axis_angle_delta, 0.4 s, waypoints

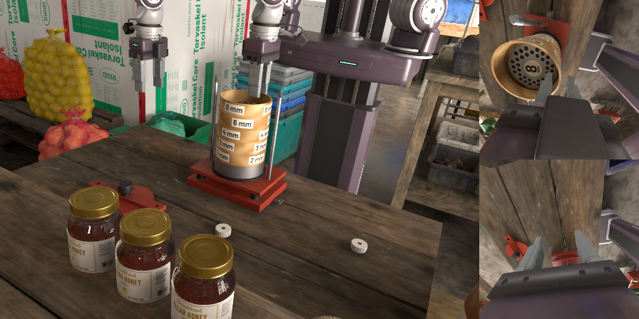R 407 -376 965, -1 0 -100, -100 -1 1, 60. L 348 -83 1002, 0 0 -100, -100 -1 0, 28. Base. Camera 1164 325 1241, -80 -43 -42, -51 86 9

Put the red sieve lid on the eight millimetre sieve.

right position: 7.3 7.1 -5.4; rotation: 0.10 -0.24 0.97 1.2
left position: -0.6 4.8 4.1; rotation: 0.85 0.49 -0.22 0.1
base: 0.0 0.0 0.0
